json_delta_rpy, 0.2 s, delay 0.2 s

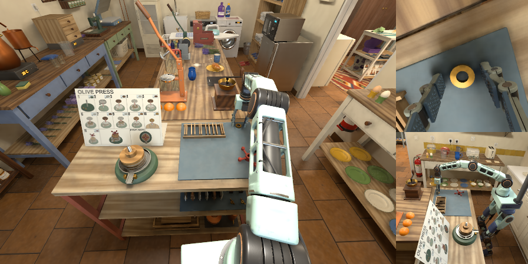R 696 -181 31, 1 1 -100, -17 -99 -1, 57. Base. Camera 2 128 658, 72 -6 -70, -9 -100 0

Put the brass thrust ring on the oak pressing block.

{"arm": {"grip": 0.19}}
